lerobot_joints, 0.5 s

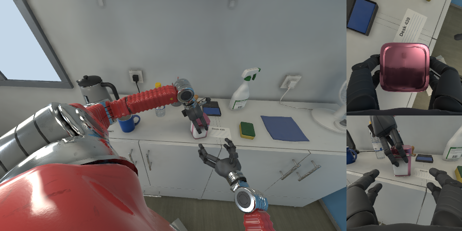R joints 15 2 -49 92 47 -23 54, 446 220 73, 44 88 -18, 89 -45 0, 108, tips 18 -62 146, 18 62 146, -18 62 146, -18 -62 147. L joints 19 56 -22 110 -121 76 -87, 499 351 76, 36 -18 -91, -44 -90 0, 68, tips 19 43 146, 18 -41 147, -18 -41 146, -18 42 146. Torso joints 528. Camera 72 62 598, 48 56 -68, 76 -65 0
{"right_j1.pos": 14.6, "right_j2.pos": 2.5, "right_j3.pos": -49.4, "right_j4.pos": 91.7, "right_j5.pos": 47.1, "right_j6.pos": -22.7, "right_j7.pos": 54.4, "right_grip.pos": 86, "right_thumb_x.pos": 18.4, "right_thumb_y.pos": -61.9, "right_thumb_z.pos": 146.4, "right_index_x.pos": 18.4, "right_index_y.pos": 62.0, "right_index_z.pos": 146.4, "right_middle_x.pos": -18.4, "right_middle_y.pos": 62.0, "right_middle_z.pos": 146.4, "right_ring_x.pos": -18.4, "right_ring_y.pos": -62.3, "right_ring_z.pos": 146.8, "left_j1.pos": 19.5, "left_j2.pos": 56.2, "left_j3.pos": -21.8, "left_j4.pos": 110.1, "left_j5.pos": -121.4, "left_j6.pos": 76.4, "left_j7.pos": -87.0, "left_grip.pos": 54, "left_thumb_x.pos": 18.5, "left_thumb_y.pos": 42.8, "left_thumb_z.pos": 146.2, "left_index_x.pos": 18.4, "left_index_y.pos": -41.1, "left_index_z.pos": 146.5, "left_middle_x.pos": -18.4, "left_middle_y.pos": -41.0, "left_middle_z.pos": 146.5, "left_ring_x.pos": -18.4, "left_ring_y.pos": 42.2, "left_ring_z.pos": 146.3, "t1.pos": 527.8}

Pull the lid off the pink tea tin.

{"right_j1.pos": 27.0, "right_j2.pos": -7.3, "right_j3.pos": -58.3, "right_j4.pos": 69.8, "right_j5.pos": 54.1, "right_j6.pos": -12.1, "right_j7.pos": 53.6, "right_grip.pos": 72, "right_thumb_x.pos": 18.4, "right_thumb_y.pos": -55.1, "right_thumb_z.pos": 146.4, "right_index_x.pos": 18.4, "right_index_y.pos": 50.6, "right_index_z.pos": 146.4, "right_middle_x.pos": -18.4, "right_middle_y.pos": 50.6, "right_middle_z.pos": 146.4, "right_ring_x.pos": -18.4, "right_ring_y.pos": -53.4, "right_ring_z.pos": 146.7, "left_j1.pos": 19.5, "left_j2.pos": 56.1, "left_j3.pos": -21.8, "left_j4.pos": 110.0, "left_j5.pos": -121.3, "left_j6.pos": 76.3, "left_j7.pos": -87.1, "left_grip.pos": 57, "left_thumb_x.pos": 18.6, "left_thumb_y.pos": 45.0, "left_thumb_z.pos": 146.2, "left_index_x.pos": 18.4, "left_index_y.pos": -42.1, "left_index_z.pos": 146.5, "left_middle_x.pos": -18.4, "left_middle_y.pos": -42.1, "left_middle_z.pos": 146.5, "left_ring_x.pos": -18.4, "left_ring_y.pos": 44.5, "left_ring_z.pos": 146.2, "t1.pos": 527.7}
